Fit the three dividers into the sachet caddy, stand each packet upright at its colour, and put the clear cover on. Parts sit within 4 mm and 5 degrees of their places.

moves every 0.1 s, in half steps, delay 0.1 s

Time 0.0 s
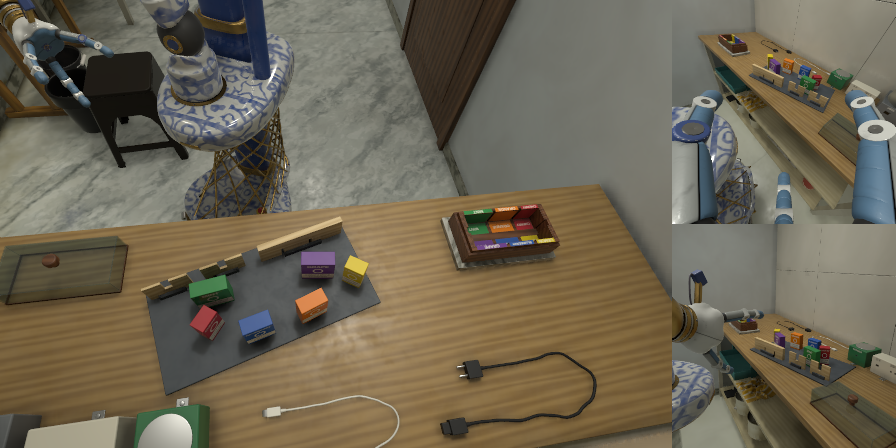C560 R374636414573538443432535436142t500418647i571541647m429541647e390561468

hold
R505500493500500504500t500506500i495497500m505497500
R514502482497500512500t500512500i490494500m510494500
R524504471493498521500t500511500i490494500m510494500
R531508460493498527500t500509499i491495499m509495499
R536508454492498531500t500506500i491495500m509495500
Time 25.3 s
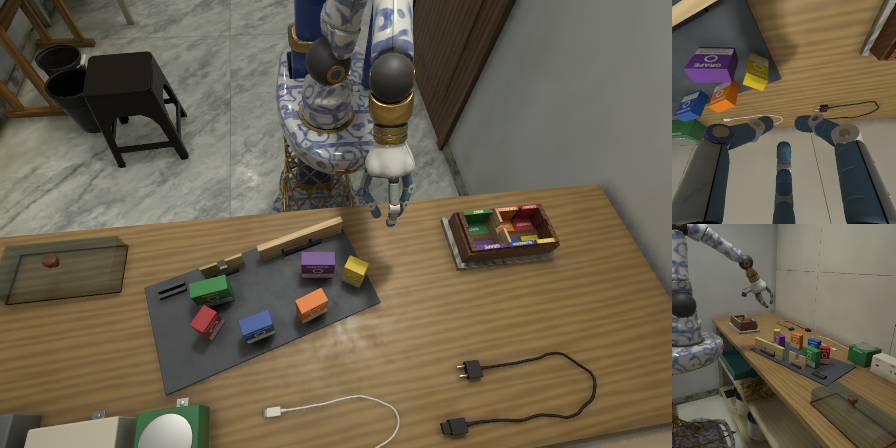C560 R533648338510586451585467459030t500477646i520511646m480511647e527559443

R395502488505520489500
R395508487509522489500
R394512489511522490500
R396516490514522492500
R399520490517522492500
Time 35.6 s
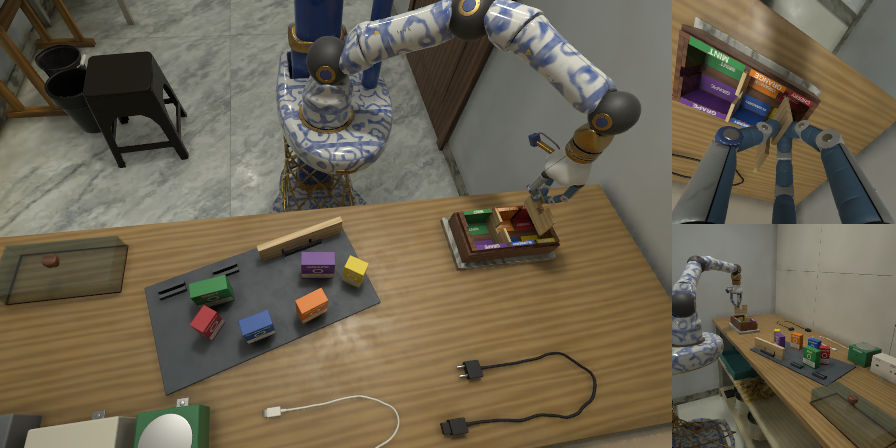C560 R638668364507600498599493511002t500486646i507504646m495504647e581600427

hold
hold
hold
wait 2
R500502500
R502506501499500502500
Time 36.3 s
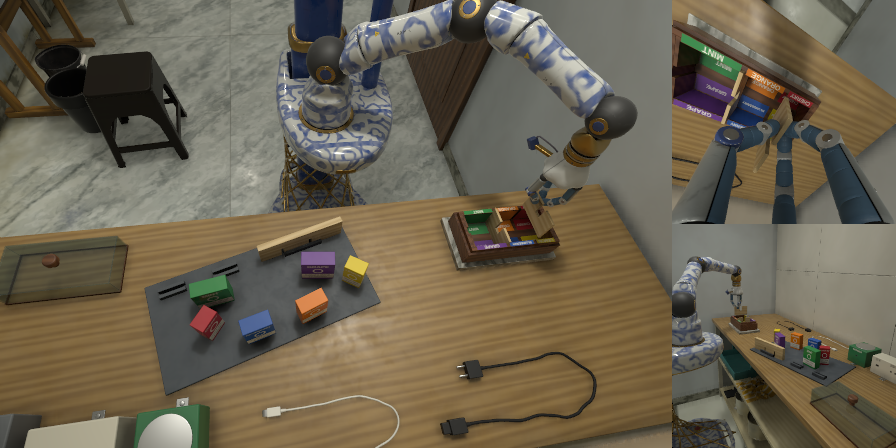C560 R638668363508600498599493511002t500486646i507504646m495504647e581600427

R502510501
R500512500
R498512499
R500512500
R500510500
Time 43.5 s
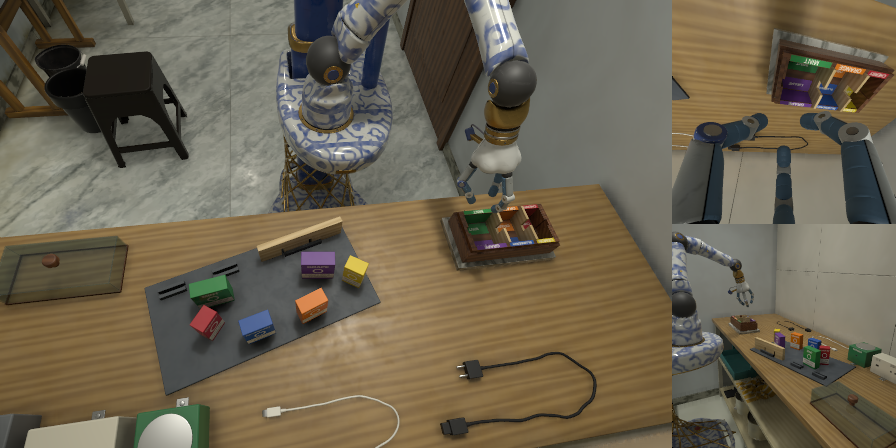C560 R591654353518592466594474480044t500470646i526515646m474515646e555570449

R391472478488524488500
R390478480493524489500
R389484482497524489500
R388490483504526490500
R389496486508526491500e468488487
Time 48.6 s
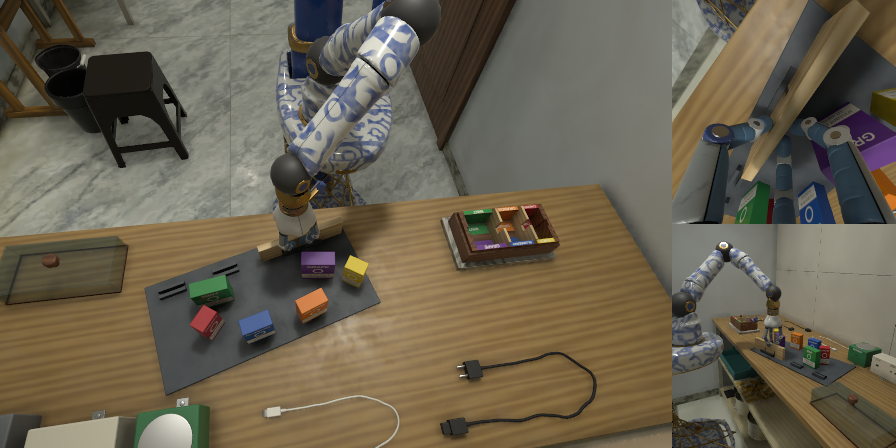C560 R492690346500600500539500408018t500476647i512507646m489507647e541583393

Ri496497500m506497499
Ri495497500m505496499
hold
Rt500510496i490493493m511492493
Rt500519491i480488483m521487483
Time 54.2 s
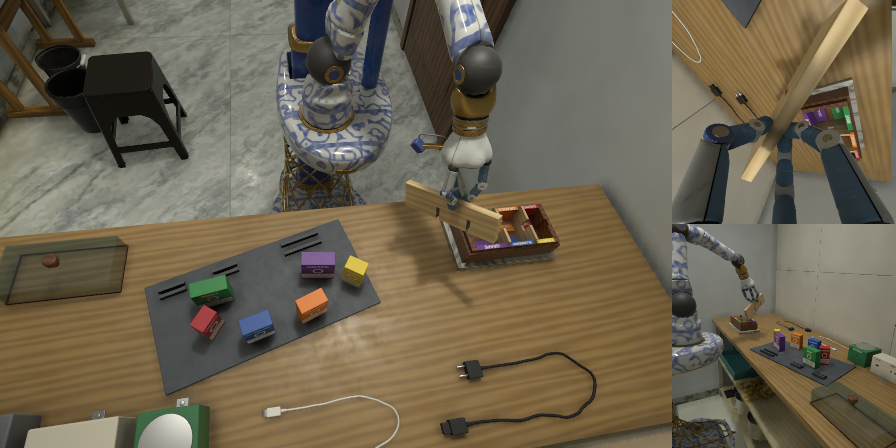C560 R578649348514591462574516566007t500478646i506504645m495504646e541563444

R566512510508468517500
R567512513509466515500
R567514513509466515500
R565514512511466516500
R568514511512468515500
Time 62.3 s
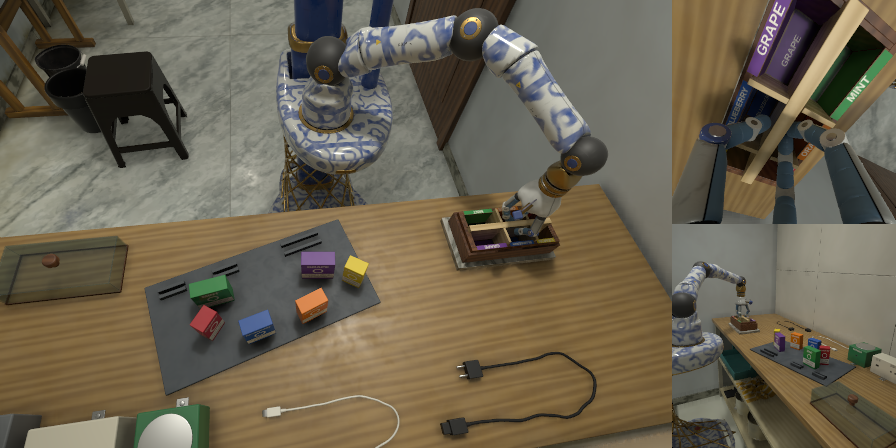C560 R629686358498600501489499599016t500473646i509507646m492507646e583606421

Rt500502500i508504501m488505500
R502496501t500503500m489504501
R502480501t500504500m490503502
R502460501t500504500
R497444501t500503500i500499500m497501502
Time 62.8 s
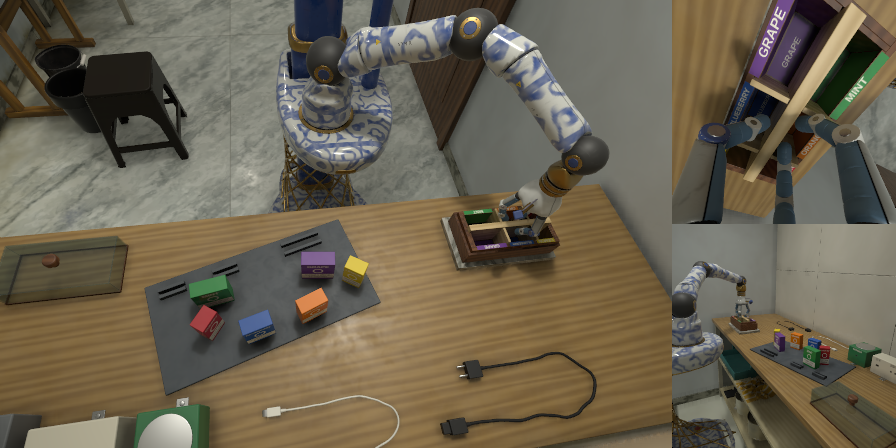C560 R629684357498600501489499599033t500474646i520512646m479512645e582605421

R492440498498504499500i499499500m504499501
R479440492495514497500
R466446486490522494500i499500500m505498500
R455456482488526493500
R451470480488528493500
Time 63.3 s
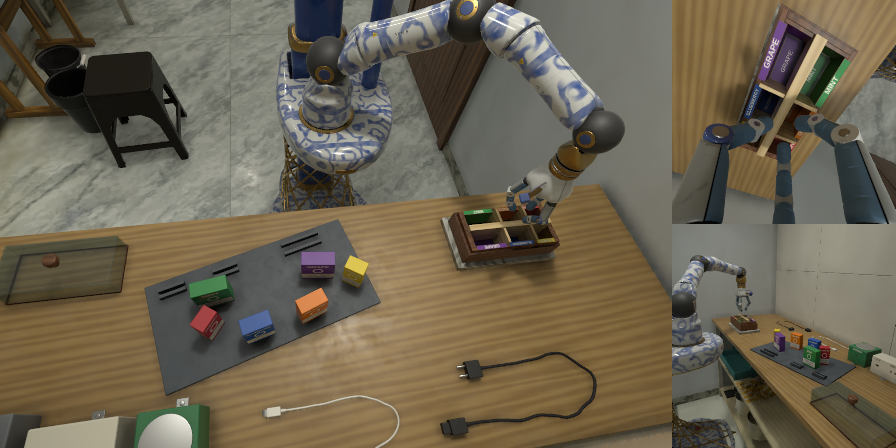C560 R625669356501600497498503600030t500477646i520511647m479512647e579597425

R453478481488528493500
R460482485488526493500
R470486488491518495500
R479492492495512497500
hold
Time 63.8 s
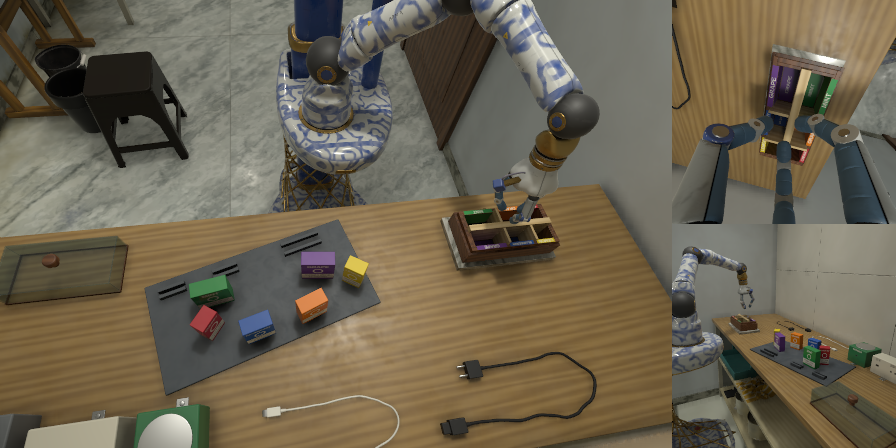C560 R613663351506599486522513597029t500477646i520511647m481511647e573587432

hold
hold
hold
R484494500495508497500t500497500i503501500m497502500
R465486500493518493500t500492500i507504500m492505500
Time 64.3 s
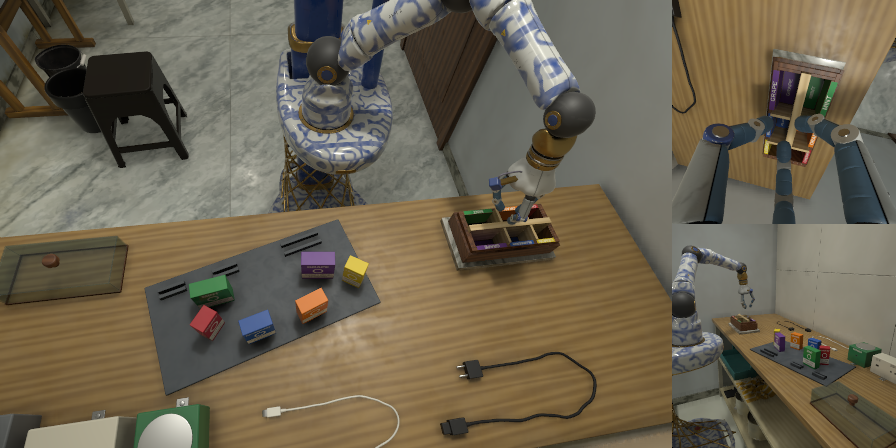C560 R613663351506599485524513596029t500477646i520511647m481511647e573587433

R448480501490526489500t500487500i512507500m488507500
R439478500489530487500t500485500i513508500m487508500
R434476500489532484500
R434474500487532483500
R434474500489532484500
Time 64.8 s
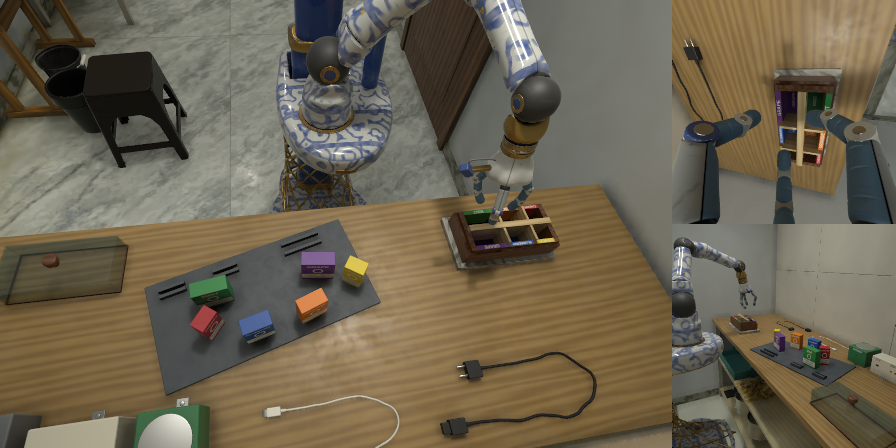C560 R600658350512596474546517587062t500460647i533519647m467519647e565578441

R432474500489532484500
R433474499490532482500
R433476499491532480500
R434476497491530480500
R434478497492530479500e453478527
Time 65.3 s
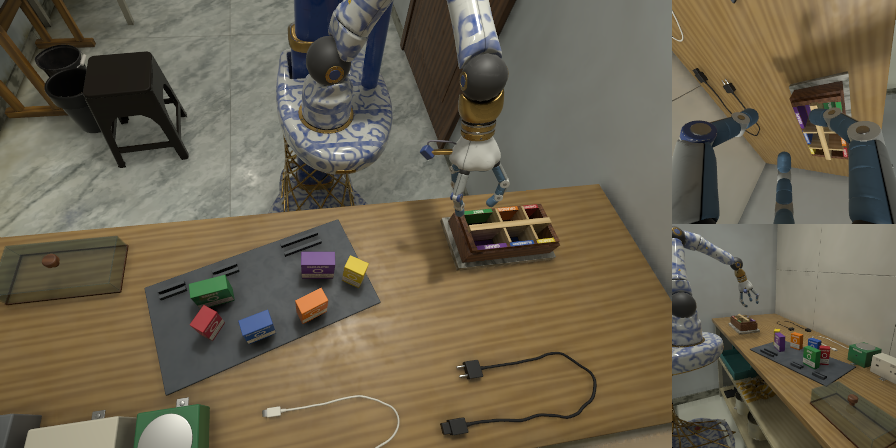C560 R580651350520589459574513566066t500459647i535520647m465521647e549567451

R433482494495532478500
R434484490499532478500
R434488485503532480500
R435492484504532482500e483492497
R438494479506532483500e488494488
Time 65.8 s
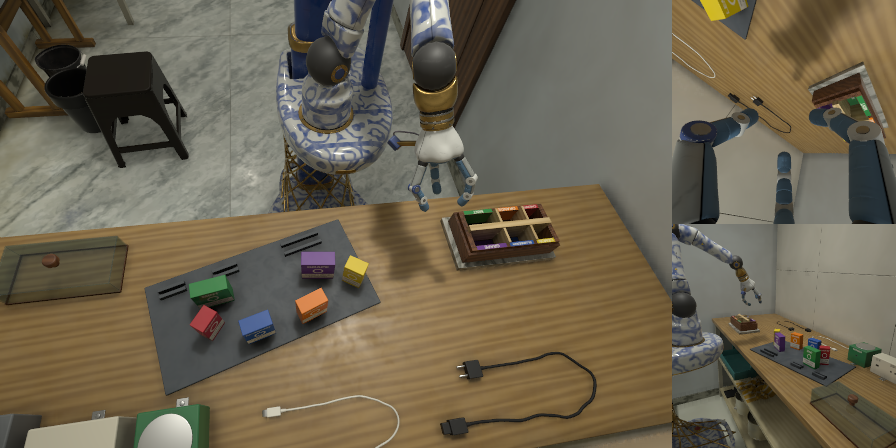C560 R565647348524584452590500544066t500459647i535520647m465521647e540563453

R438498474509532482500e490494478
R441502471512532484500
R443506470516532486500
R445510467517532487500
R447512463519532488500
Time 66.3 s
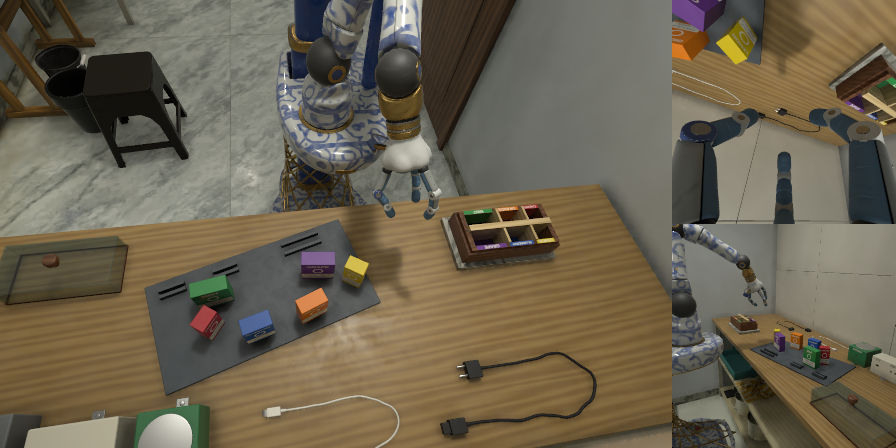C560 R549647342523585453597482516066t500459647i535520647m465521647e537562446

R451514461520532491500e523512439
R454516460520532494500
R454520460522532495500
R452520459522532495500
R453520457521532496500
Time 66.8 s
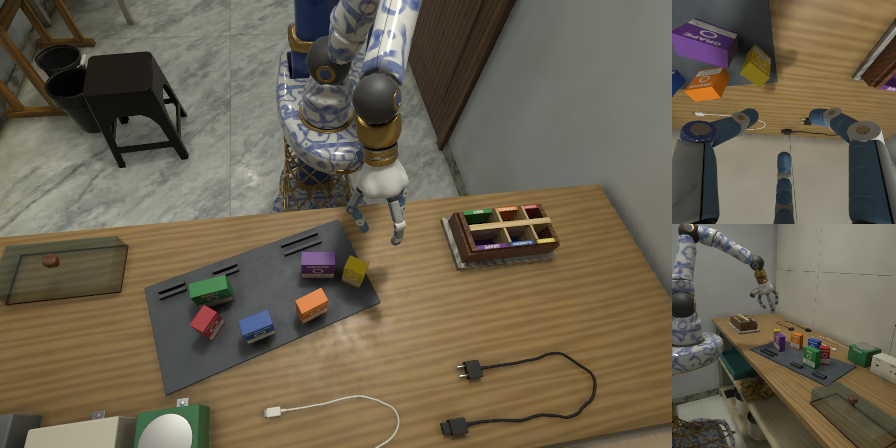C560 R536651332518591463595474483066t500459647i535520647m465521647e542565429

R455520458521532496500
R454520460520532498500
R452520459520534498500
R454520460517534499500
R455520458516534500500
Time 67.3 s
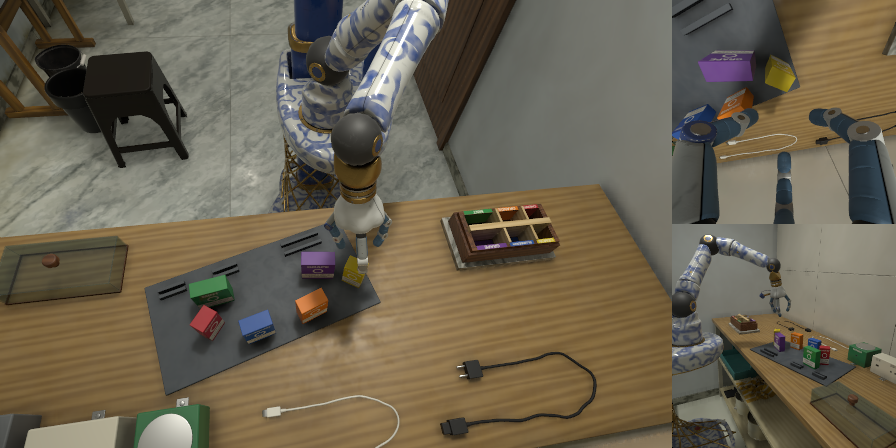C560 R522657320511597478583479448066t500459647i535520647m465521647e549579404

R455518458518534502500
R455520458518534502500
R454520460517534503500
R454520460516534505500
R457530462513532506500
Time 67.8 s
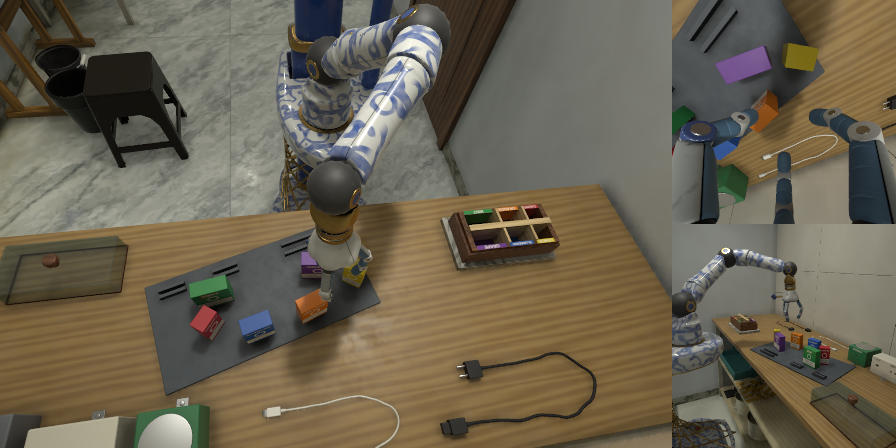C560 R511662311505599491565490424066t500459647i535520647m465521647e546591388

R461542464511530505500
R472550476508520502500
R485550486503512502500
R494532494
R498512499
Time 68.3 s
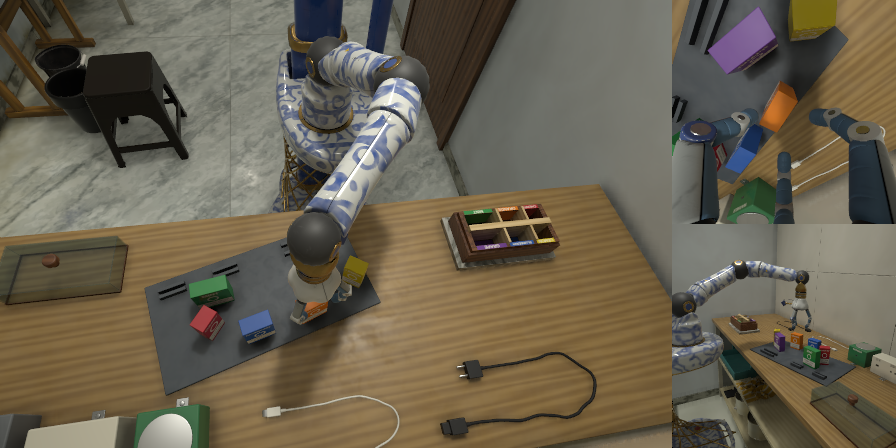C560 R503673304500600500547500411066t500459647i535520647m465521647e540604376

R499502502500500500500
hold
hold
R499512502
R499526502499498502500
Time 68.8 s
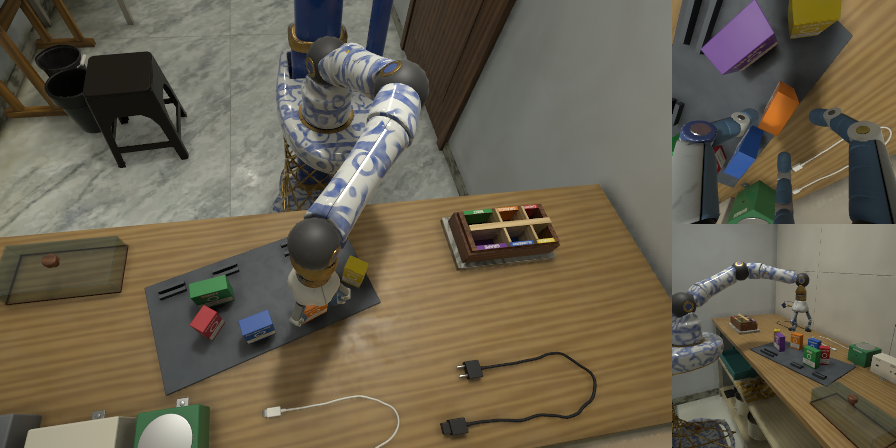C560 R502675304500600500546500411066t500459647i535520647m465521647e540604376

R499534502
R500534500
R500530500
R500524500
R501514503
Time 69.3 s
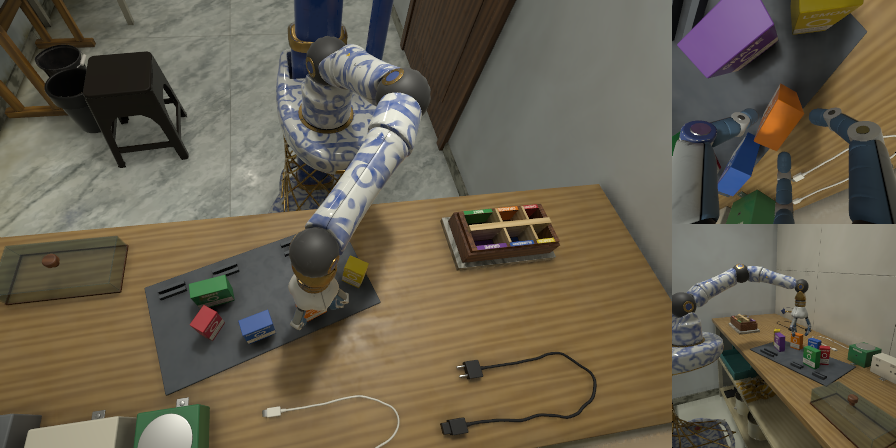C560 R502684304499600500547500412066t500459647i535520647m465521647e541608374

hold
R500500500
Rt500503500i498498500m503498500
Rt500505500i496497500m505497500
Rt500505500
Rt500505500i495498500m505497500
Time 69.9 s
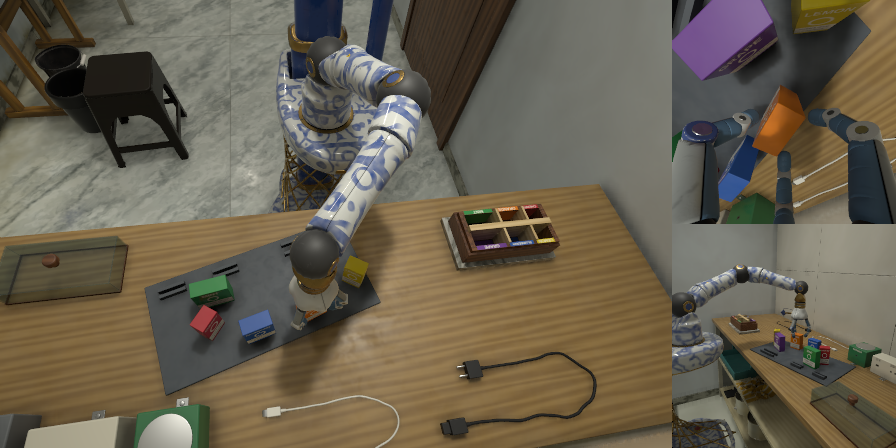C560 R502684304499600500547500412059t500462647i533519647m468519647e542608374

Rt500505500i495498500m505497500
Rt500505500i496498500m505497500
Rt500505500i496497500m505497500
Rt500505500i496497500m505497500
Rt500499500i496497500m501499500
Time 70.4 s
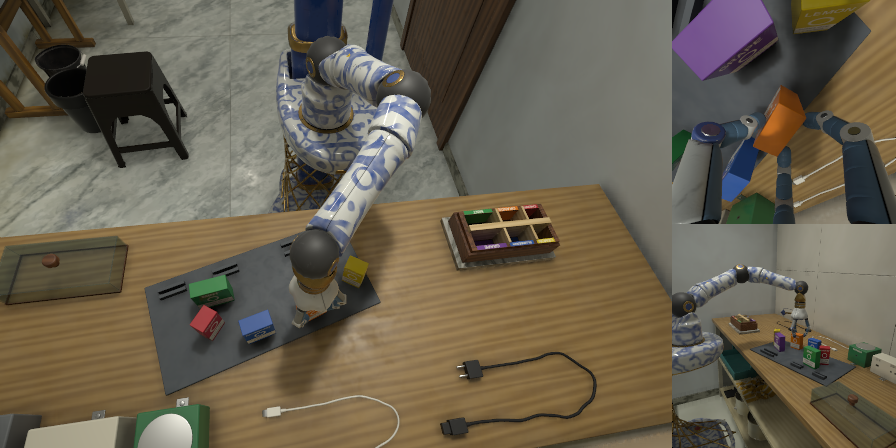C560 R502684304499600500547500412046t500469647i527516647m474515647e542608374

Rt500499500i495497500
hold
Rt500503499i498499499m503498499
Rt500507498i496497498m508495497
Rt500509497i493495496m510494496
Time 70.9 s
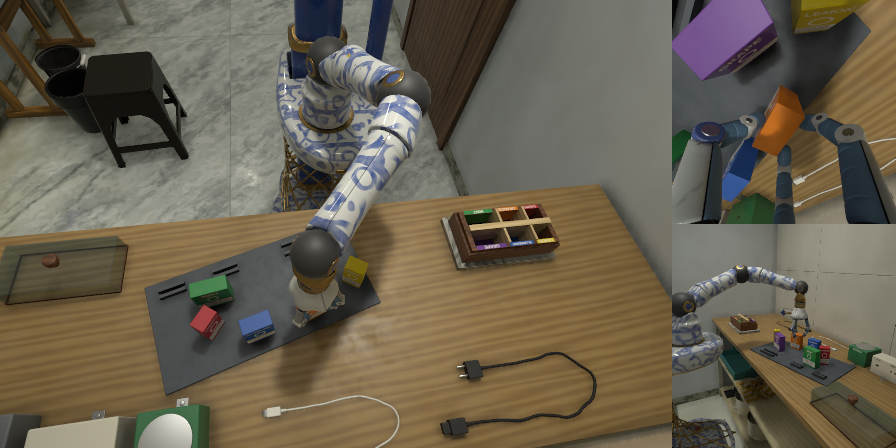C560 R502684304499600500547500412042t500468647i523514647m476514647e542608374

Ri494494497m507495497
Rt500509498
Rt500508498m502494499
R500498500i497494499
hold
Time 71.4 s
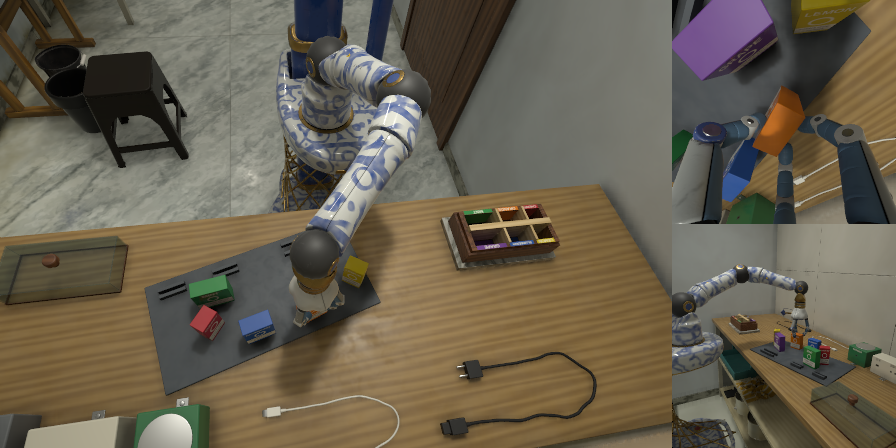C560 R502684304499600500547500412037t500469647i520513645m480513646e542608374

R500496500
R500478500
R500456500
R500444500i498494498m502494498
R500440500
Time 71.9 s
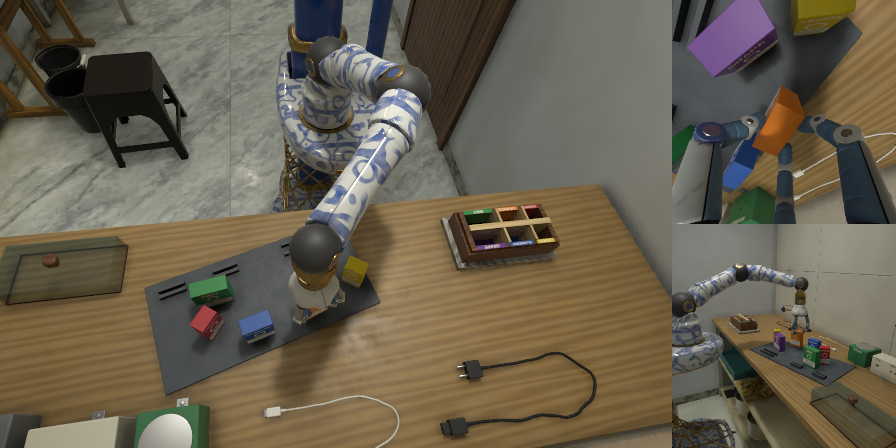C560 R502678304499600500547500412037t500469647i520513646m480513646e541606375

R500438500
R500438500
R500438500i499494498m501494499
R502438501
R516438508497502498500
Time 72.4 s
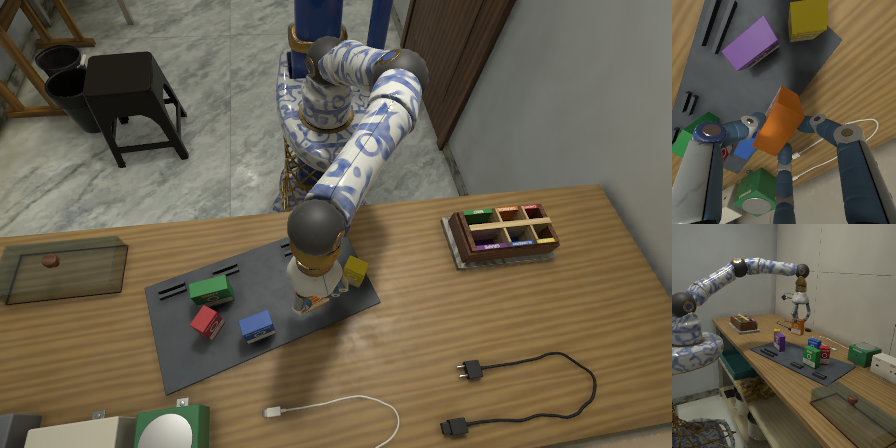C560 R502662304499600500547500412037t500469647i520512645m480513646e539601377

R533442515491504495500
R553454525484504492500
R563472531482504491500
R557486530485504491500
R539492521490504494500
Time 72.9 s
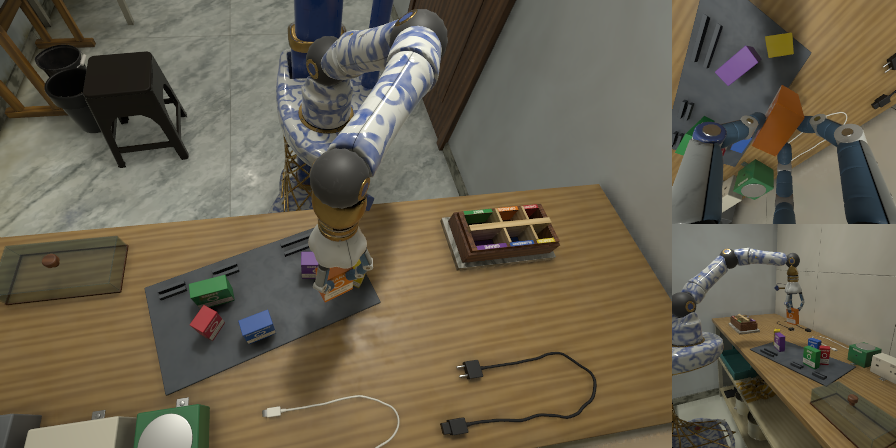C560 R514651309505599488543487411037t500469647i520512645m480513646e545590388

R517496510
hold
hold
R500500500
R505498503498500499500
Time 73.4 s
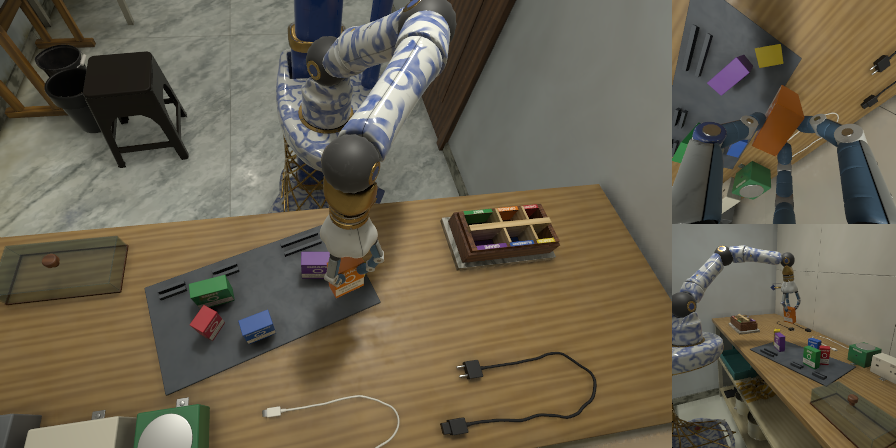C560 R518650311507599485542483411037t500469647i520512645m480513646e549587394

R526494511493502496500
R549490523486504492500
R573486538480506487500
R588484544476506485500
R595484548476508485500
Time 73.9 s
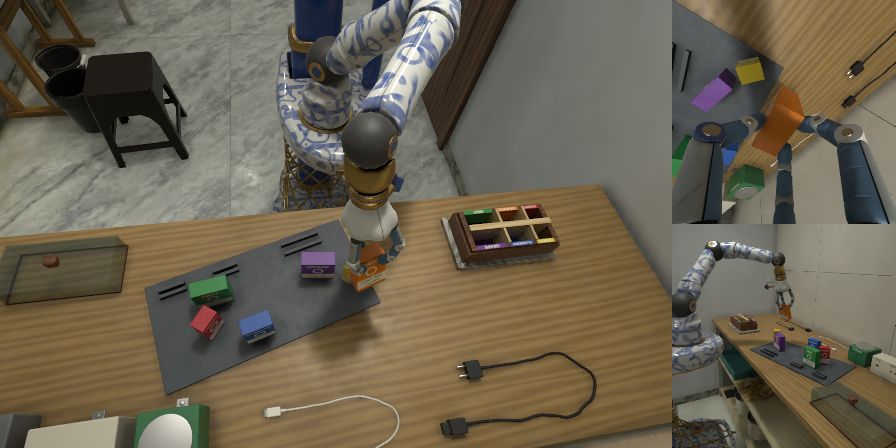C560 R530648316513595473537470412037t500469647i520512645m480513646e554582405

R599488549481508486500e531476603
R599490549486506489500e531490594
R598492546489506491500e529500586
R598496546494506491500e530508577
R600498547499506495500
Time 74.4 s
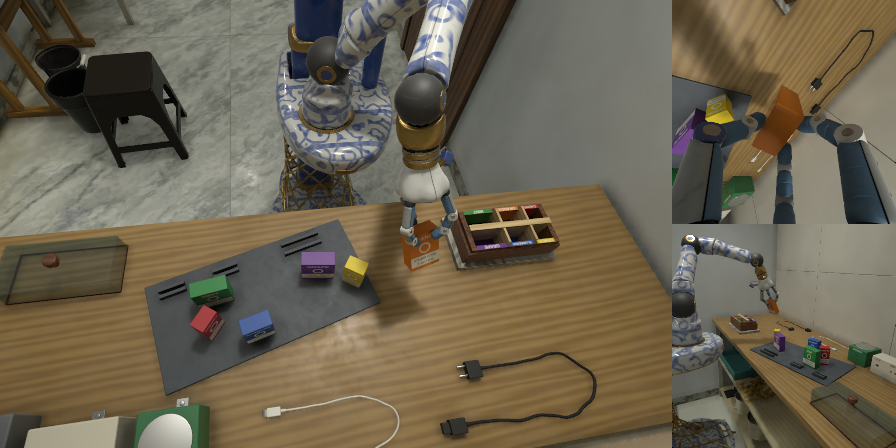C560 R556645328520588457527453416037t500469647i520512645m480512646e561576431

R598502546504508498500
R599504544507508500500
R599506544512506500500e539538536
R599508544515506502500
R598512543520506505500
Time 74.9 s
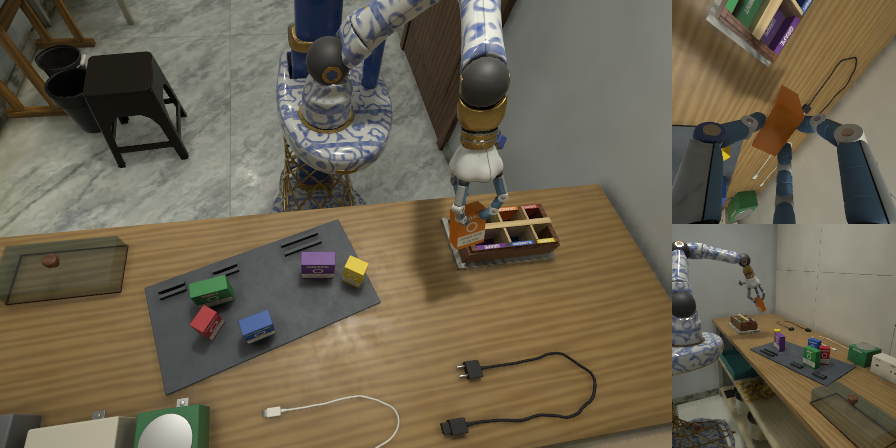C560 R582646340518590461521458412037t500468647i520512645m480512646e571583445

R598516543525506508500
R599518542529508511500
R599518542530508512500
R599518542530506512500
R597518541530506512500
